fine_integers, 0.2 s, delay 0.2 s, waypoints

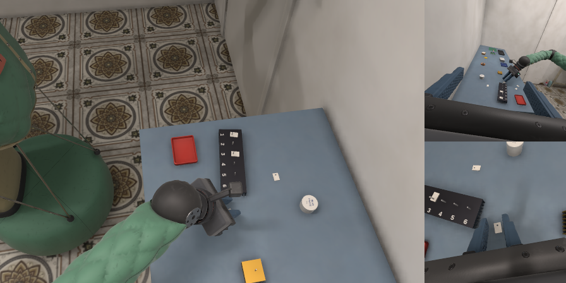R 668 -464 32, 58 19 -79, 32 -95 0, 26. L 829 -3 312, -6 -100 -7, -100 7 -3, 110. Camera 544 -732 778, 13 51 -85, 98 -17 5
66809,-46408,3238,-28402,-4727,-9735,2581,82909,-304,31166,11981,-13119,11468,11000

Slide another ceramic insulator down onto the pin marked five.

66866,-46456,2475,-28405,-4707,-9731,2581,82893,-363,31248,11977,-13122,11482,11000
